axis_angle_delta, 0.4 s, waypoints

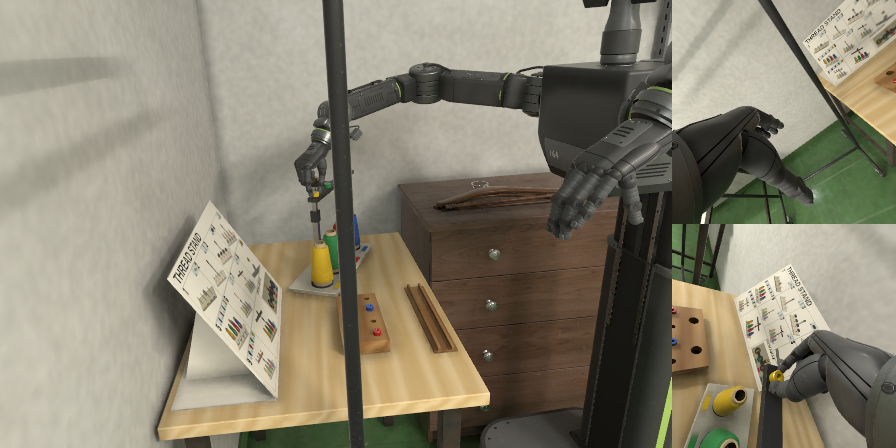R 636 -239 268, 1 2 -100, 80 60 2, 6, tips 13 26 105, 13 51 106, 5 37 56, -9 35 50, -18 34 45. L 370 422 397, 0 0 -100, -100 0 0, 81, tips 13 10 103, 18 -89 104, 3 -89 105, -11 -90 102, -24 -88 86. Base. Camera 725 894 605, -11 -93 -35, -99 14 -6

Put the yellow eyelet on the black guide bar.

right position: 0.0 0.0 -0.1; gripper: 0.5; thumb: 0.0 -0.1 0.0; index: 0.0 0.1 0.0; middle: 0.0 0.0 0.0; ring: 0.0 0.0 0.0; little: 0.0 0.0 0.0
left rotation: 0.79 0.62 -0.02 0.1
base: 0.0 0.0 0.0
